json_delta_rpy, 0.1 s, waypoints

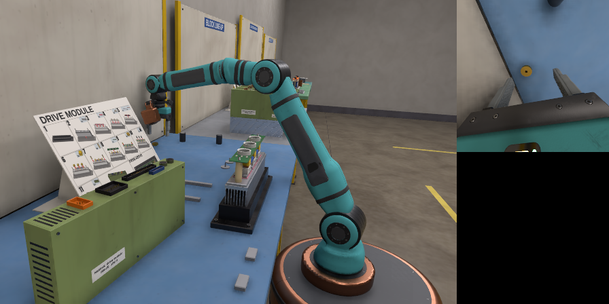R 877 -303 65, 1 0 -100, -100 9 0, 80. Camera 298 1130 433, 16 -95 -28, -98 -18 4

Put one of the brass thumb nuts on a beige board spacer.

{"arm": {"position": {"x": 0.5, "y": -1.0, "z": -7.9}, "rotation": {"roll": -0.1, "pitch": -0.2, "yaw": -0.1}}}
